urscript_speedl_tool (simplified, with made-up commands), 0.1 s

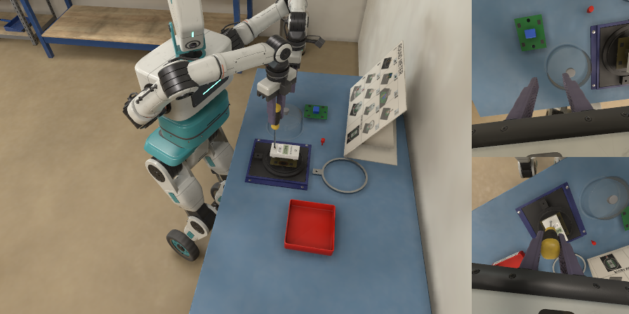R 93 823 905, 1 100 1, 72 -1 70, 29. L 178 878 1150, 0 100 0, -20 0 -98, 50. Base. Camera 1057, -4 75 67, 100 5 0

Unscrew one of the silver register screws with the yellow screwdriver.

right: speedl(in_tool([-0.009, -0.002, 0.000, -0.01, -0.07, -1.98]), a=5)
right: rq_move(255)
left: speedl(in_tool([0.000, 0.000, 0.000, 0.00, 0.00, 0.00]), a=5)
left: rq_move(155)
set_base([0.000, 0.000, 0.00])
